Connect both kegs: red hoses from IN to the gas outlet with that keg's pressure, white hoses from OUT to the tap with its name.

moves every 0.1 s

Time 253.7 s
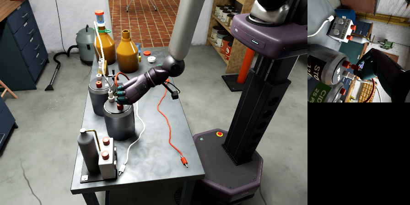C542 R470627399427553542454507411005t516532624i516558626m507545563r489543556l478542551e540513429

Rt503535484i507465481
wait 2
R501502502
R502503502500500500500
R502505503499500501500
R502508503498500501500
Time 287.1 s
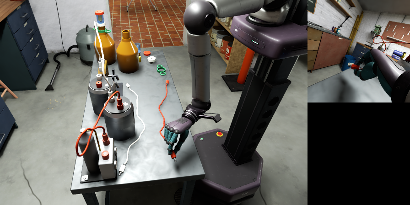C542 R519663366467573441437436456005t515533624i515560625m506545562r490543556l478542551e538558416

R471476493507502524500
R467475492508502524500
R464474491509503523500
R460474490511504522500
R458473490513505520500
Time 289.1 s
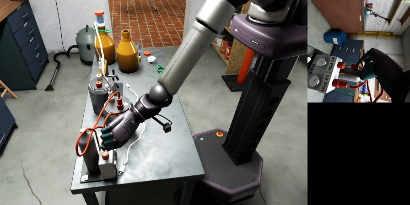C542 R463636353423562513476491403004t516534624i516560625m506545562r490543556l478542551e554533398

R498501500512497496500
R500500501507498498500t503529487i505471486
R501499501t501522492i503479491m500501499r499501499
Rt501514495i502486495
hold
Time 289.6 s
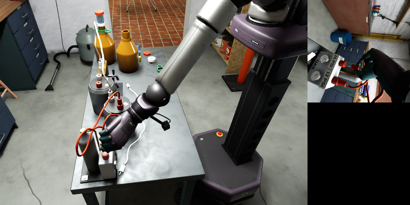C542 R462637353424563517478500402005t516533624i516560625m506546562r490544555l478542551e555533397

Rm500500501
Rt500515495
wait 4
R500499502
hold
hold
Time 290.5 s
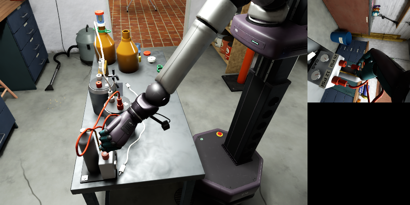C542 R462637353424563517478500402005t516533624i516560625m507546562r489544555l478542551e555533397

hold
R501500501500500496500
R501502501499500492500
R500504501
R500508502
R501511501500500498500
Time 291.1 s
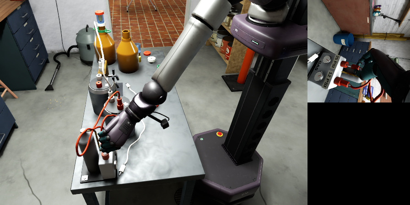C542 R462639353429568517478501402005t516533624i516560625m507546562r489544555l478542551e552532401

R501512501
R501508501
Rt502517494i503484494
Rt504520493i503480492
Rt505523491i504476490
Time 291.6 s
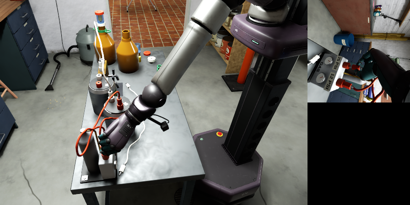C542 R462641353429568516478501402005t513534623i515561625m507546562r489544555l478542551e551535400

Rt506526489i505474488
Rt507529487i506471486
Rt507532485i507468483
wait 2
R502501503
R501498502
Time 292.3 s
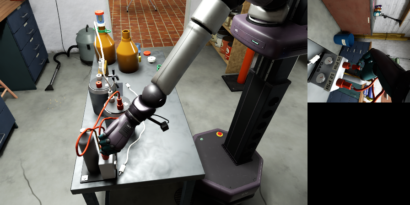C542 R462641353429568517478501402004t513535623i516561625m507546562r489544555l478542551e551535400

R501495502
R501493501
R501493501t506529487i506471486
Rt504522492i504479492m500500499
Rt502514495i502486495
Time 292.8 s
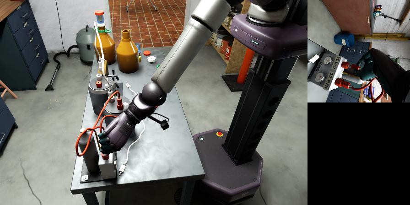C542 R462639353429569517478501402004t517534624i516560625m507546562r489544555l478542551e552533400

hold
hold
Rt500515495m500500501
hold
hold
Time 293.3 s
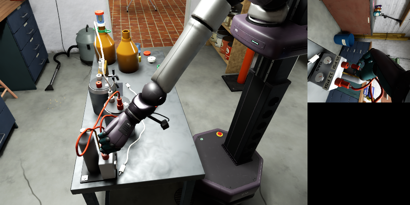C542 R462639353429569517478501402005t518533624i516561625m507545562r489544555l478542551e552533400

R501498502503500502500
R501498502507500504500
R501500501t499515495
R501502500
R501506501501500501500
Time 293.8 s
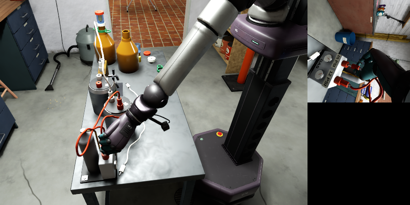C542 R462639353427565521478506403005t517533624i516561625m507545562r489544555l478542551e556534396

R501509502
R501508502
R501504501
Rt500517495i503483494
Rt500520493i503480492
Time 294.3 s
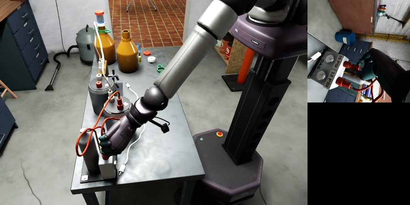C542 R462641353426564521478506403005t516533624i516561625m507545562r489544555l478542551e556537395

Rt501524491i504477490
Rt502527489i505474488
Rt503529487i505471486
Rt503531485i502467483
Rt504532485
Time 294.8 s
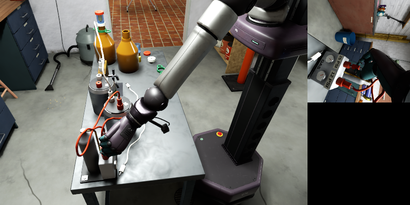C542 R462642353426565521478506403004t515534624i516560625m507546562r489544555l478542551e556537395

Ri506468484
hold
hold
hold
hold
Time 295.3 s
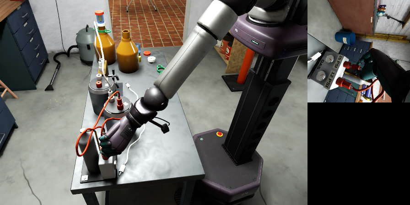C542 R462641353426565521478506403004t515535624i516561625m507546562r489544555l478542551e556537395

hold
hold
R500502503
R500504503499500499500
R501507504498500500500
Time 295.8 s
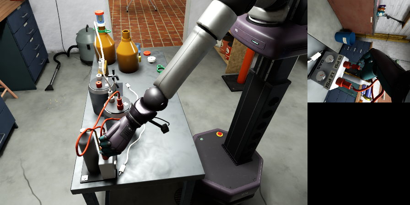C542 R462642353427565520478505403004t515535624i516561625m507546562r489544555l478542551e556537396

R502510505496500500500
R502512507495500501500
R501512508494500501500
R502512508495501500500t506531485
R503513509496501500500
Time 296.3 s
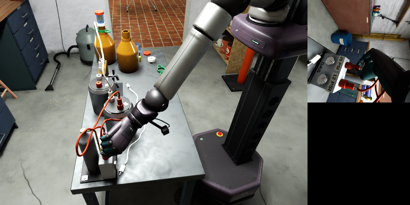C542 R462644353425564515478497402003t513535623i516561625m507546562r489544555l478542551e553539398

R503514509497501499500
R502514510498500499500
R502514510499500499500
R502514510
hold
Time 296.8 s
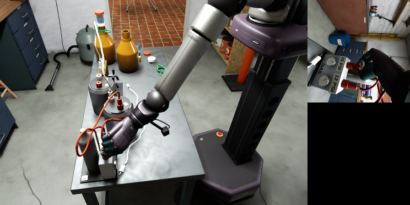C542 R462645354424564512478493403003t513537623i515562625m507546563r489544555l478542551e551540400

R501508506504501498500
R500504502508501497500
R500500499510501496500
R500497498511500496500
R500496499508500497500t504530485
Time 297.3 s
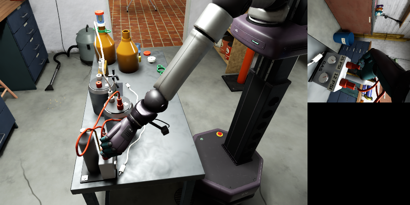C542 R462644353426565519478503403003t515535623i516561625m507546562r489544555l478542551e554539397

R500495500t502524490i504475489
Rt500509497i501491497
R501498501t499500500i499502500
R501499501501500500500t498498499i499504500
R501500501t498496499i499505500
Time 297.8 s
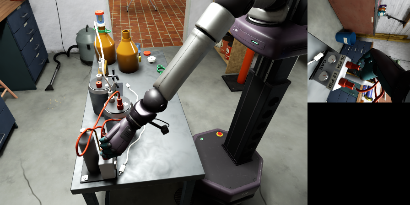C542 R462644353427565521478506403008t516532624i516564625m507546563r489544555l478542551e555539396

Rt498488500i499511500m500499505r500498504l501498504
R501499501t499487501i499507500m500499506r500499503l500499503
R503496500t500492501m500500506r500499505l501498506
R507492499t501498500m500500506l500499503
R513486497t501501500m500499505r501497504l500500503
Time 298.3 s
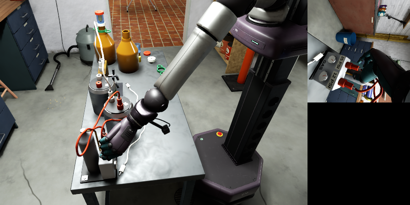C542 R463643353427565521478507403023t515521624i515572625m507544571r490542561l478539556e556538395

R518482496m500500502r500499504l501500502
R515485498m500500502r500498503l501500502
R509491500r500500502
Rr500500502l500500501
Rm500499501l500500501
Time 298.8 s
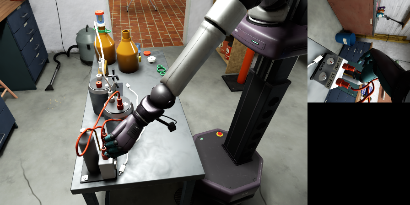C542 R468639352427565521478507403022t515522624i515572625m507544574r490540566l478539559e560532393

hold
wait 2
R506497502499504503500
R511496504497509505500e529507478
R521496510495514508500e543511469
R527497521493518509500
